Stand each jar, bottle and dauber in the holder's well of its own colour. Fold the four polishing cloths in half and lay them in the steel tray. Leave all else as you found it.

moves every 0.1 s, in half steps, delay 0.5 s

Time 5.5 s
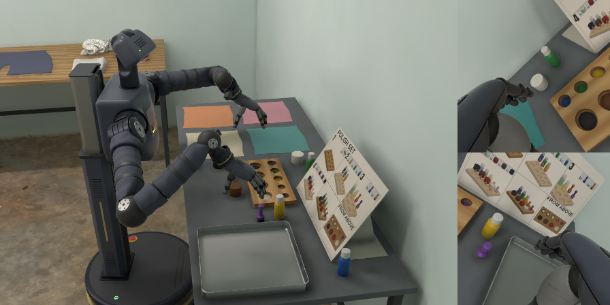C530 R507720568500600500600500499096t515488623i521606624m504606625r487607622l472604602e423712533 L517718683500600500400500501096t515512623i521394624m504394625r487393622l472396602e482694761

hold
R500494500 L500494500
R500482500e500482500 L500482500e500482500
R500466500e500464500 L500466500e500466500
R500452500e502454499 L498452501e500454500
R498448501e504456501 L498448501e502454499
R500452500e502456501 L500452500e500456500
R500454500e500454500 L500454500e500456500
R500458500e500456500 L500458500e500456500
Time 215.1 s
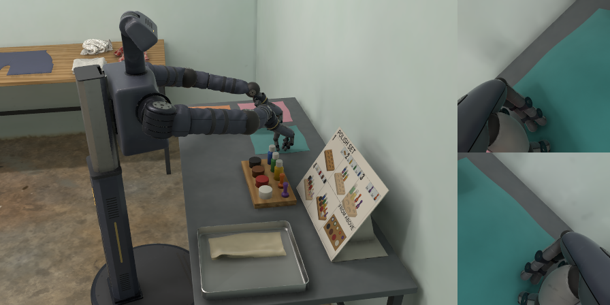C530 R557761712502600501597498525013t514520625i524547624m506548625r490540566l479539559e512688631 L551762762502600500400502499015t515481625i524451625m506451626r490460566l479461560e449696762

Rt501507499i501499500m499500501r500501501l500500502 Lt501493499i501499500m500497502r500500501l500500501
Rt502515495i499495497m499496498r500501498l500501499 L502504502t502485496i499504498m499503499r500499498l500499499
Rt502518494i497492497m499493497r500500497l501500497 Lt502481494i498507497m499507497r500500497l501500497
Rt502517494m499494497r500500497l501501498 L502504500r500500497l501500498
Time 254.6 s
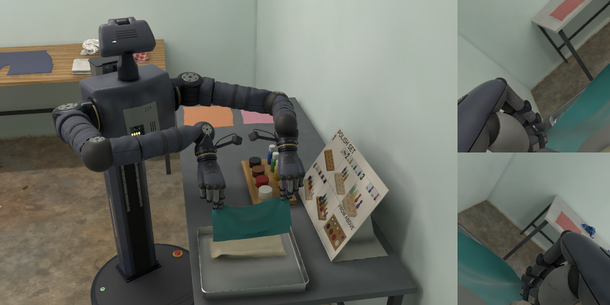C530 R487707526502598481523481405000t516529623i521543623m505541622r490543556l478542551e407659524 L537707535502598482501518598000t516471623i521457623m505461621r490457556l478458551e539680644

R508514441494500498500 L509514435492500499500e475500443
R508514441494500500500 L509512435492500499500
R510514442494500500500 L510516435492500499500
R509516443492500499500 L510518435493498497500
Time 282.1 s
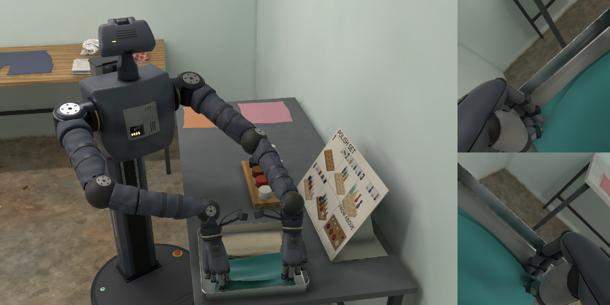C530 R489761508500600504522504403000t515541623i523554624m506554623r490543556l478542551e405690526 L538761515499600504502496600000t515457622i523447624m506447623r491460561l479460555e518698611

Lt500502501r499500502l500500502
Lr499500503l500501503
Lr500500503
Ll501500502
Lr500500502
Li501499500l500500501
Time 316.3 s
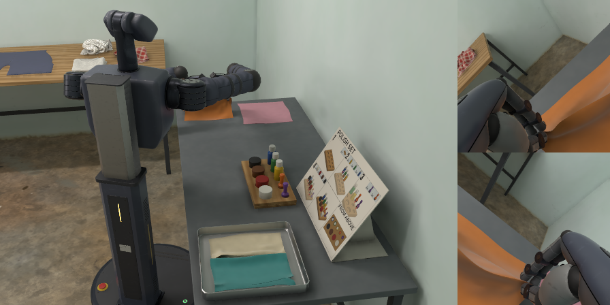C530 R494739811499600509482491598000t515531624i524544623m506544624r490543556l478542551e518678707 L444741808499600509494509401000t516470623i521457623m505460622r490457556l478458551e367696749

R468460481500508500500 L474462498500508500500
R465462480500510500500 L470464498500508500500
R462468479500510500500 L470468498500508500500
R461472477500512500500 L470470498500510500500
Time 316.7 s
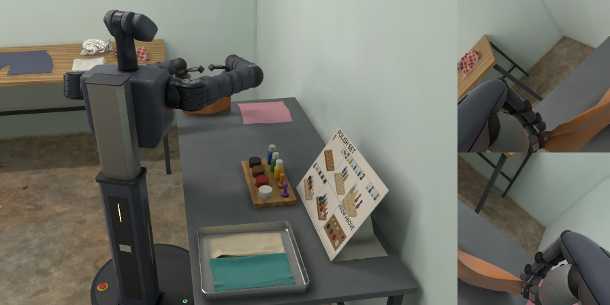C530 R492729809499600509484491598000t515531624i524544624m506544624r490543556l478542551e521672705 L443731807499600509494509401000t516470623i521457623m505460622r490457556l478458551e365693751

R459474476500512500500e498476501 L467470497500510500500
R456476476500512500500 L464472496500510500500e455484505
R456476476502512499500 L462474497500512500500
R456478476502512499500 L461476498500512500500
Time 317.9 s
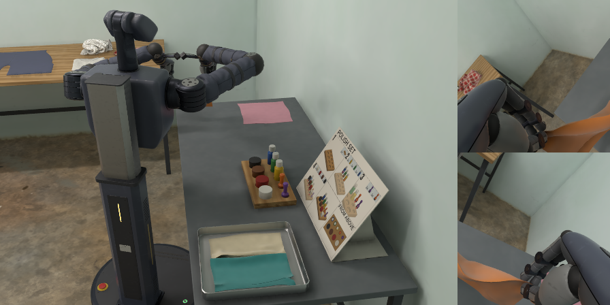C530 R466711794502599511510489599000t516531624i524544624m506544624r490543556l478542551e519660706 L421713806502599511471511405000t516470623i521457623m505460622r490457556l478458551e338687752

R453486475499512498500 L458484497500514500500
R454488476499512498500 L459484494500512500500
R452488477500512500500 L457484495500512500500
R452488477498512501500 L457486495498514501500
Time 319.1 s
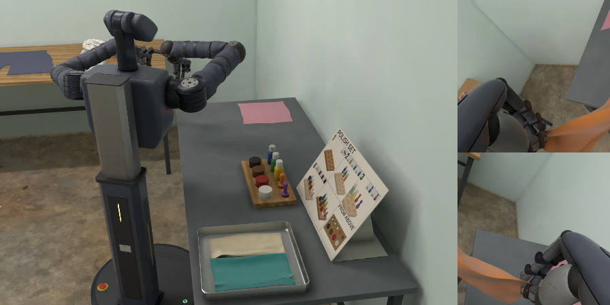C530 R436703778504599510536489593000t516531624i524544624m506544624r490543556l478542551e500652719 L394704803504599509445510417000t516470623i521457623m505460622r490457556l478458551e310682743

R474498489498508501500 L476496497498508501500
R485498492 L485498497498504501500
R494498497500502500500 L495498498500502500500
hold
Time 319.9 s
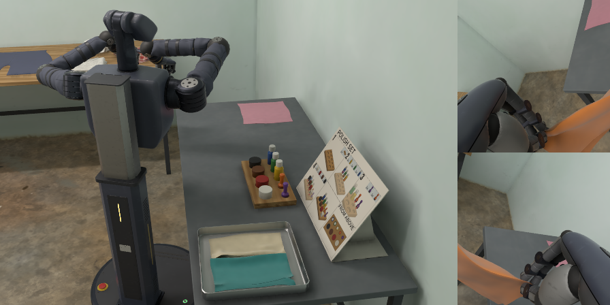C530 R423701772506599509547489588000t516531624i524544624m506544624r490543556l478542551e486650724 L381701801506599508433510426000t516470623i521457623m505460622r490457556l478458551e300681736

hold
hold
hold
hold
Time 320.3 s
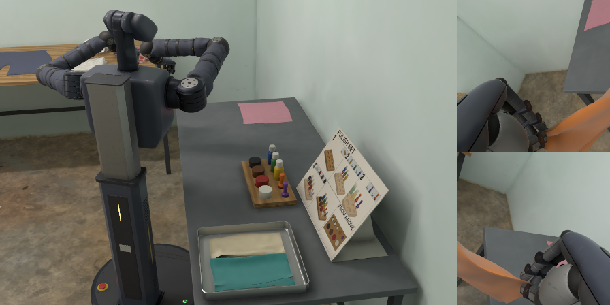C530 R423701772506599509547489588000t516531624i524544624m506544624r490543556l478542551e486650724 L381701801506599508433510426000t516470623i521457623m505460622r490457556l478458551e300681736

hold
hold
hold
hold
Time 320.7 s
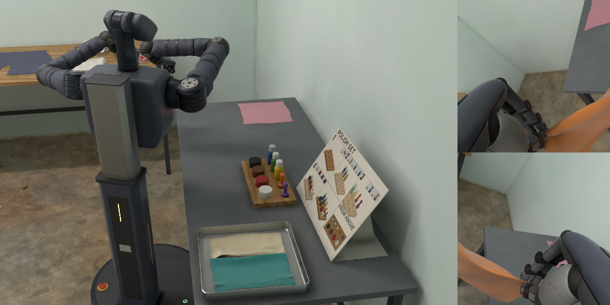C530 R422701772506599509547489588000t516531624i524544624m506544624r490543556l478542551e486650724 L381701801506599508433510426000t516470623i521457623m505460622r490457556l478458551e300681736

hold
hold
hold
hold
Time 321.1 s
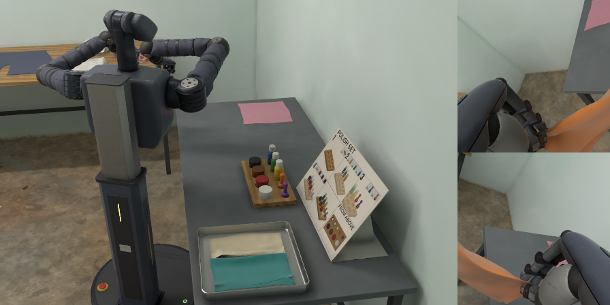C530 R423701772506599509547489588000t516532624i524544624m506544624r490543556l478542551e486650724 L381701801506599508433510426000t516470623i521457623m505460622r490457556l478458551e300681736

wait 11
R502500499
B500500498
B500500494
B500500488
B500500482
B500500477
L504500500 B500500472
B500500468
R502500499 B500500463
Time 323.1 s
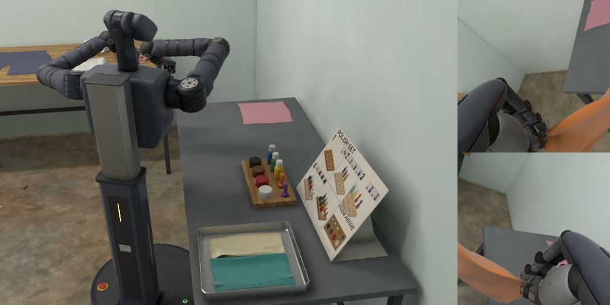C530 R424701771506599509548489587000t516532624i524544624m506544624r490543556l478542551e487650723 L383701801506599508432510427000t516470623i521457623m505460622r490457556l478458551e302681737

B500500459
L502498499 B500500454
B500500450
L502498499500502500500 B500500446
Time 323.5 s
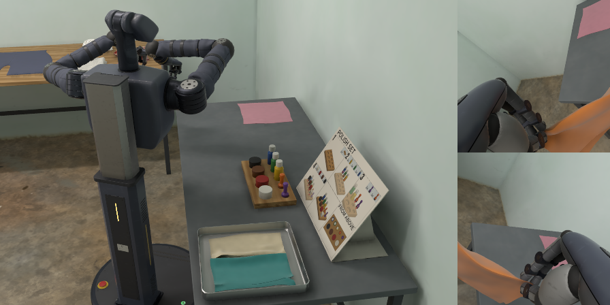C530 R433701769507599508554489583000t516532624i524544624m506544624r490543556l478542551e493650716 L395701802507599508427510432000t516470623i521457623m505460622r490457556l478458551e310681745

R503500500 B500500442
B500500438
L501500499 B500500434
B500500431
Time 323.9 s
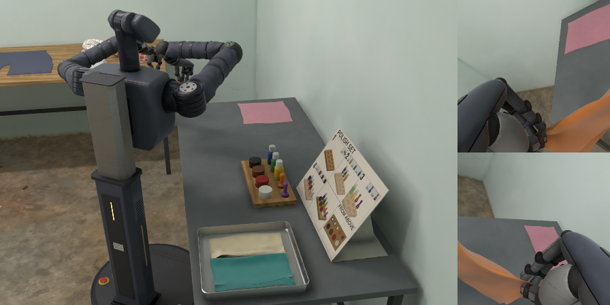C530 R449701765508599507564489576000t516532624i524544624m506544624r490543556l478542551e503650703 L415701802508599507419510442000t516470623i521457623m505460622r490457556l478458551e324681757

R500498497 L501500498 B500500428
B500500426
B500500423
R501500498500502500500 B500500420
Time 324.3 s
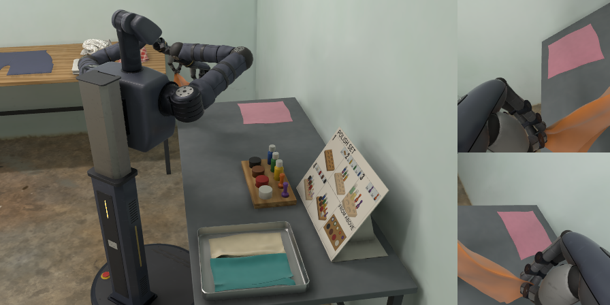C530 R470701755509599506577489563000t516532624i524544624m506544624r490543556l478542551e512650684 L443701798509599505410510458000t516470623i521458623m505460622r490457556l478458551e347681769

B500500418
B500500417
B500500415
B500500413
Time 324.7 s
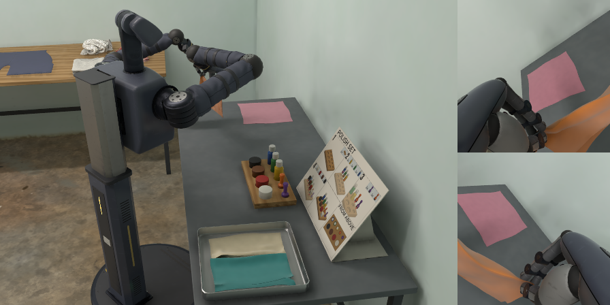C530 R493701738510599504588489545000t516532624i524545624m506544624r490543556l478542551e518650659 L476701785510599503403510478000t516470623i521458623m505460622r490457556l478458551e376681779

L500498498 B500500412
B500500412
B500500412
B500500412
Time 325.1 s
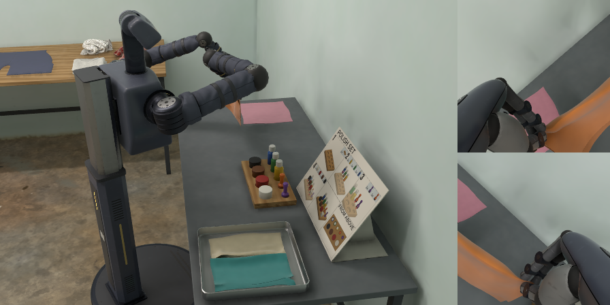C530 R513701713511599501597489522000t517532624i524545624m506544624r490543556l478542551e519650630 L508701763510599501401510502000t516469622i521460622m505459622r490457556l478458551e410681781

B500500411
B500500412
B500500413
B500500414
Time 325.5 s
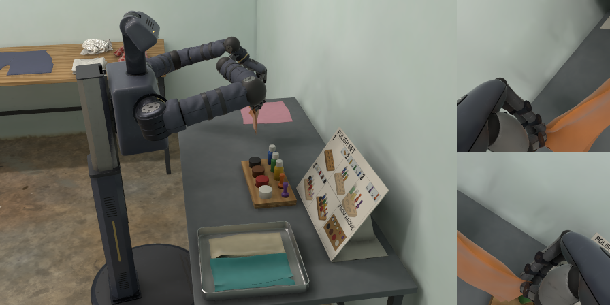C530 R527701682510599498599490496000t517532624i524545624m506544624r490543556l478542551e511650601 L536701732510599498405510528000t516469622i521460622m505459622r490457556l478458551e446681775

B500500415
B500500417
B500500420
B500500422
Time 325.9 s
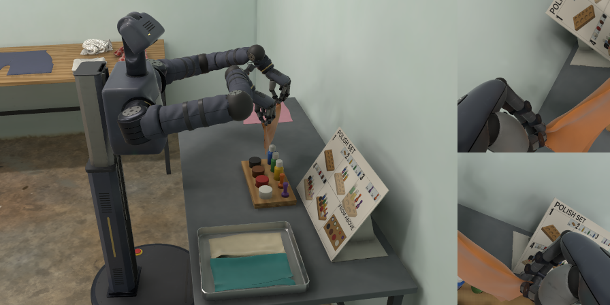C530 R533701649510599496595490470000t517533624i524545624m506544624r490543556l478542551e497650574 L554701695509599496415510552000t516469622i521459622m505459622r490457556l478458551e478681759

B500500424
B500500427
L498500501 B500500430
B500500433
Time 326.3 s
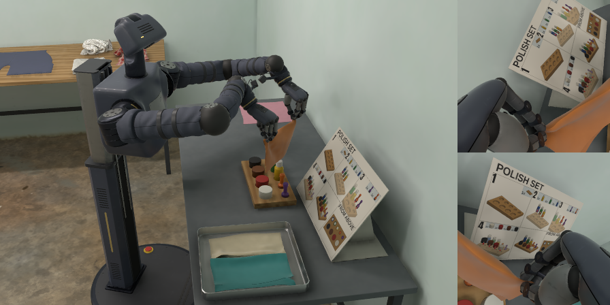C530 R530701616508599494585489448000t517533624i524545624m506544624r490543556l478542551e477650553 L562701655508599494431510571000t516469622i521460622m505459622r490457556l478458551e505681737

B500500437
B500500441
B500500445
B500500448
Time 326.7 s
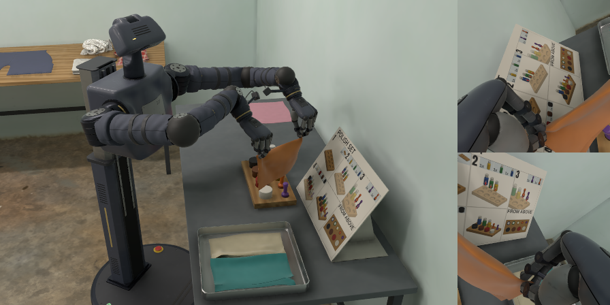C530 R521701589507599492571489430000t517533624i524545624m506544624r490543556l478542551e456650540 L561701620506599492448510585000t516469622i521459622m505459622r490457556l478458551e523681713

R500498503 B500500453
L501500503 B500500457
B500500462
B500500466
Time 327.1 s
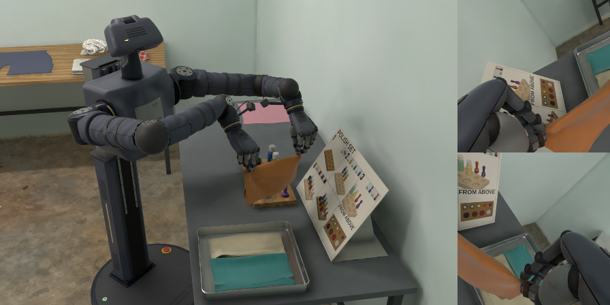C530 R509701568505599491557489418000t517533624i524545624m506544624r490543556l478542551e436650532 L554701591505599491465510593000t516469622i521459622m505459622r490457556l478458551e533681691

R500500500 B500500471
B500500476
B500500482
R501500503 L502498501 B500500486
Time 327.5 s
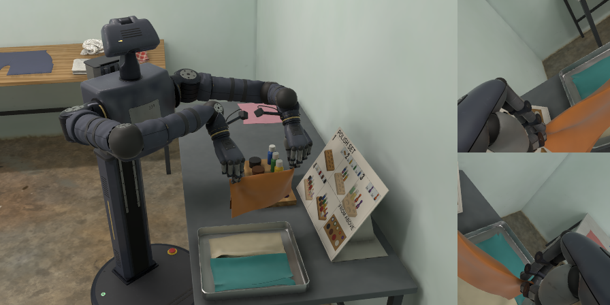C530 R498701554504599490545489411000t517533624i524545624m506544624r490543556l478542551e422650529 L546701571503599491478510597000t516468622i521459622m505460622r490457556l478458551e538681673

R501500503500498500500 L503498503 B500500491
hold
hold
hold
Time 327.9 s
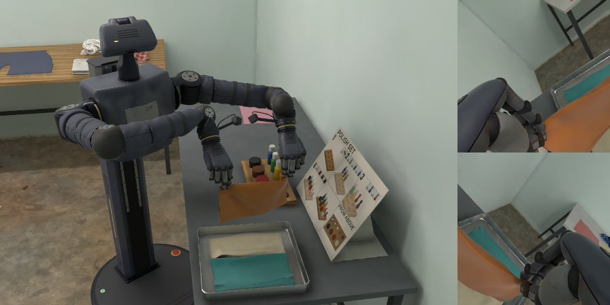C530 R490701547503599490538489408000t517533624i524545624m506544624r490543556l478542551e413650528 L539701560503599490486510598000t516468622i521459622m505460622r490457556l478458551e540681663

hold
hold
hold
hold
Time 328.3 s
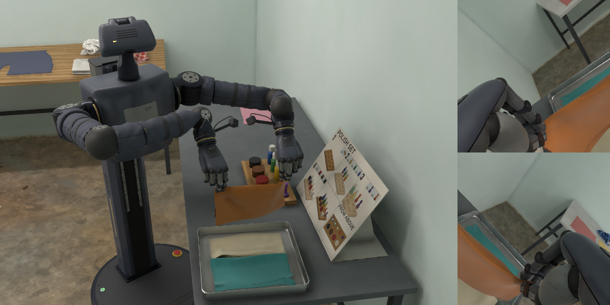C530 R488701545503599490536489407000t517533624i524545624m506544624r490543556l478542551e411650527 L538701557502599490488510599000t516468622i521459622m505460622r490457556l478458551e541681661

hold
hold
hold
hold
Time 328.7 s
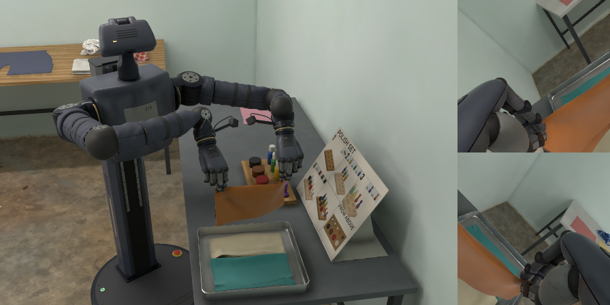C530 R488701545503599490536489407000t517533624i524545624m506544624r490543556l478542551e411650527 L538701557502599490488510599000t516468622i521459622m505460622r490457556l478458551e541681661

R498500499 L498500499
hold
hold
hold
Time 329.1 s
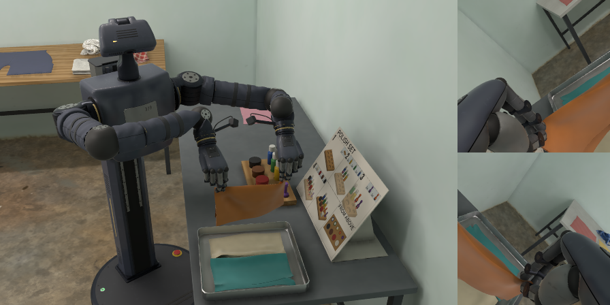C530 R489701545503599490536489407000t517533624i524545624m506544624r490543556l478542551e411650527 L538701557502599490488510599000t516468622i521458622m505460622r490457556l478458551e541681661

hold
hold
hold
hold
hold
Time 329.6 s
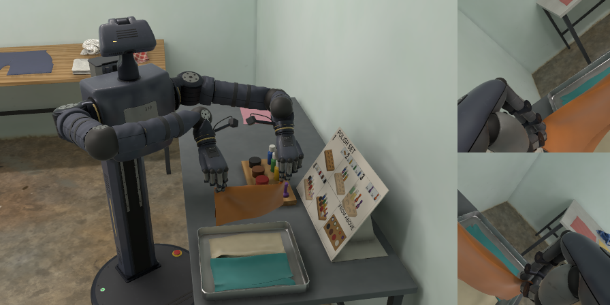C530 R488701545503599490536489407000t517533624i524545624m506544624r490543556l478542551e411651527 L538701557502599490488510599000t516468622i521458622m505460622r490457556l478458551e541681661

hold
hold
hold
hold
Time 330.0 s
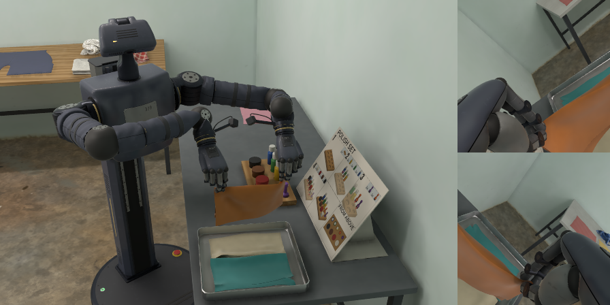C530 R488701545503599490536489407000t517533624i524545624m506544624r490543556l478542551e411651527 L538701557502599490488510599000t516468622i521458622m505460622r490457556l478458551e541681661

hold
hold
hold
hold
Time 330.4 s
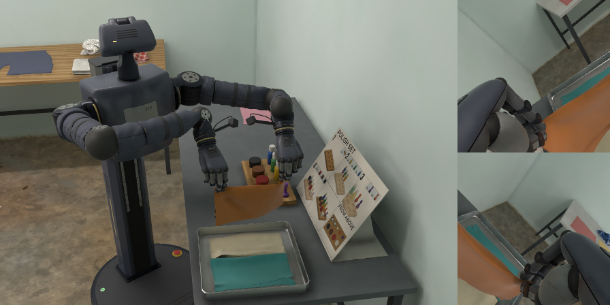C530 R488701545503599490536489407000t517533624i524545624m506544624r490543556l478542551e411651527 L538701557502599490488510599000t516468622i521458623m505460622r490457556l478458551e541681661

hold
hold
hold
hold
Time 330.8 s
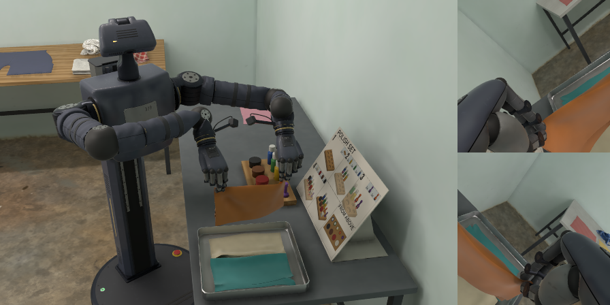C530 R488701545503599490536489407000t517533624i524545624m506544624r490543556l478542551e411651527 L538701557502599490488510599000t516468622i521458623m505460622r490457556l478458551e541681661

hold
hold
hold
hold
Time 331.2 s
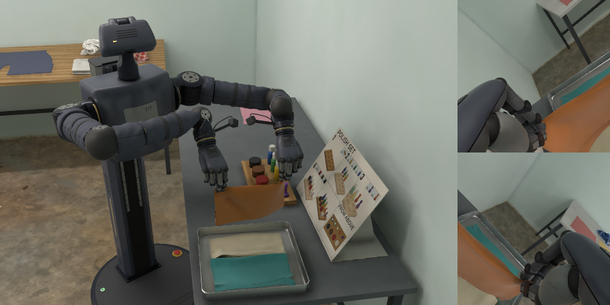C530 R488701545503599490536489407000t517533624i524545624m506544624r490543556l478542551e411651527 L538701557502599490488510599000t516468622i521458623m505460622r490457556l478458551e541681661

hold
hold
hold
hold
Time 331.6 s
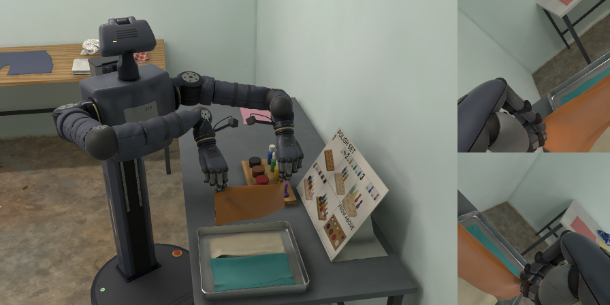C530 R488701545503599490536489407000t517533624i524545624m506544624r490543556l478542551e411651527 L538701557502599490488510599000t517467622i521458622m505460622r490457556l478458551e541681661

hold
hold
hold
hold
